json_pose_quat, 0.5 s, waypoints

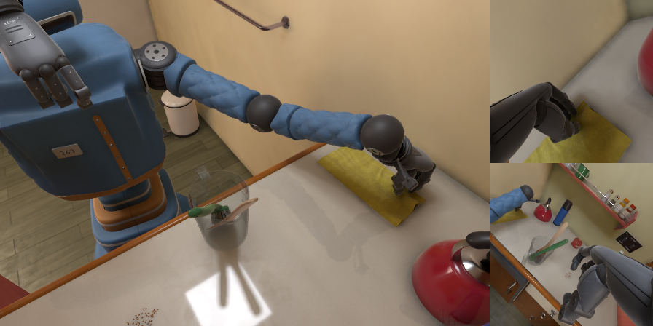R 409 80 315, 0 0 -100, 94 35 0, 28, tips 17 16 108, 27 77 109, 6 44 75, -13 40 66. L 625 672 27, 0 3 -100, -3 -100 -3, 11, tips 17 -34 123, 25 -63 124, 6 -60 124, -13 -57 121. Camera 897 199 602, -64 22 -74, 38 92 -5
{"right": {"position": [0.409, 0.080, 0.315], "rotation": [0.002, 0.571, 0.821, -0.001], "gripper": 0.028, "thumb": [0.017, 0.016, 0.108], "index": [0.027, 0.077, 0.109], "middle": [0.006, 0.044, 0.075], "ring": [-0.013, 0.040, 0.066]}, "left": {"position": [0.625, 0.672, 0.027], "rotation": [0.015, -1.000, 0.016, 0.001], "gripper": 0.011, "thumb": [0.017, -0.034, 0.123], "index": [0.025, -0.063, 0.124], "middle": [0.006, -0.060, 0.124], "ring": [-0.013, -0.057, 0.121]}}

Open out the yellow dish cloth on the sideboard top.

{"right": {"middle": [0.006, 0.044, 0.074], "ring": [-0.013, 0.041, 0.066]}, "left": {"position": [0.615, 0.671, 0.038], "gripper": 0.026, "thumb": [0.017, -0.026, 0.123], "index": [0.025, -0.068, 0.124], "middle": [0.006, -0.068, 0.124], "ring": [-0.015, -0.068, 0.121]}}
